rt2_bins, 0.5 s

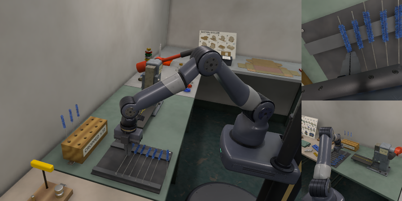R 575 268 23, 0 0 -100, -100 4 0, 1. Base. Camera 330 963 660, 20 -87 -46, -96 -26 6

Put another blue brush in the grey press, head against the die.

0 132 91 170 128 128 128 255 128 128 128
